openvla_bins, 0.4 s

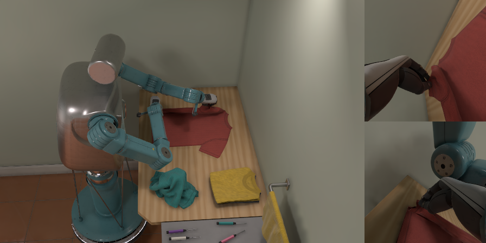R -154 -71 2053, -5 38 92, 5 -92 38, 0, tips 13 47 121, 21 46 123, 4 56 126. L 142 -93 2018, -3 23 97, -97 24 -9, 3, tips 16 -41 123, 21 -59 125, 4 -58 124. Base. Camera 2220, 2 -71 -71

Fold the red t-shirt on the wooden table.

129 134 126 141 128 129 0 128 128 128 128 128 128 128 128 128 130 150 126 147 127 129 1 128 128 128 128 128 128 128 128 128 128 128 128
